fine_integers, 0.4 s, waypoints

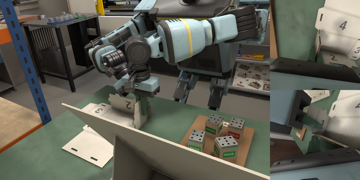R 582 16 58, 30 80 -51, 54 -59 -60, 0. L 626 34 53, 0 0 -100, 2 -100 0, 2. Base. Camera 1111 377 445, -71 -53 -47, -56 82 -9
58227,1562,5828,-21359,-4734,-6792,0,62645,3424,5271,31370,280,13,224,0,0,0

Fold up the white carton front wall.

58240,1104,5422,-21385,-4553,-6733,140,62385,3277,4763,31288,20,-91,7,7,-13,-1
